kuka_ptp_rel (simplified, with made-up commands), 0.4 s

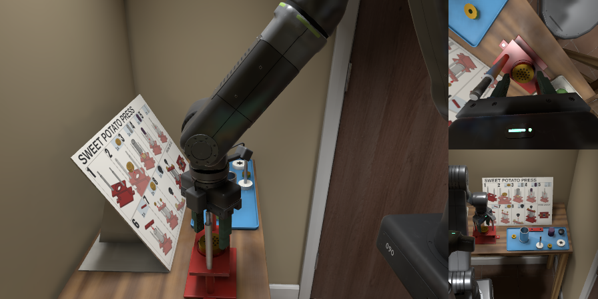R joints 5 46 95 0 39 -50, 515 -105 102, 0 0 -100, -70 71 0, 58. Torso joints 482. Base. Camera 511 359 498, -4 -90 -43, -100 5 0

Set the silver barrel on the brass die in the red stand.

PTP_REL {A1 0.90, A2 -9.41, A3 -2.52, A4 -0.04, A5 11.95, A6 -0.84}
